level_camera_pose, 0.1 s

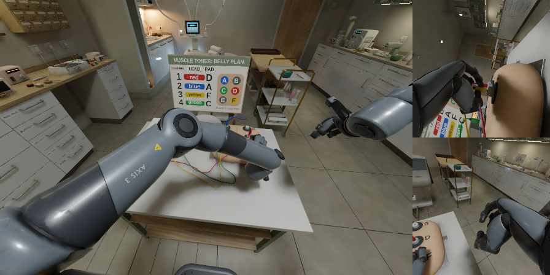R 416 335 403, -23 88 41, 83 -5 56, 9, tips 17 28 108, 26 64 108, 6 43 75, -13 40 66. L 227 490 505, -22 57 79, -66 51 -55, 0, tips 11 -39 105, 25 -56 109, 6 -45 63, -14 -43 57. Base. Head 6 42. Camera 593, 0 67 74, 100 0 0
R604584351477588541583495556009t500500500i500500500m500500500r500500500 L557623376478557579434551445000t500500500i500500500m500500500r500500500 B500500500 E500500

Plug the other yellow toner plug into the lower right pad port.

R604584351477589541583496556009i500499500r500500499 L556625376477558578433549444000t510482489i498521485m500501500
